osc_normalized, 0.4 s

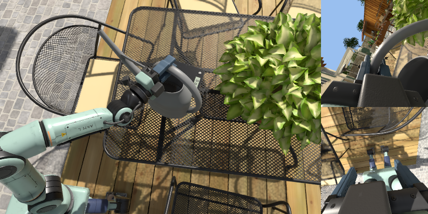R 297 16 1103, 0 0 -100, 0 -100 0, 94. L 309 629 1133, 58 82 4, 22 -11 -97, 23. Camera 333 284 1696, -6 33 -94, 99 14 -1

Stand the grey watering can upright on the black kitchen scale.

[0.000, 0.000, 0.000, 0.000, 0.000, 0.000, -1.00, 0.019, 0.068, 0.011, -0.015, -0.003, -0.062, 1.00]
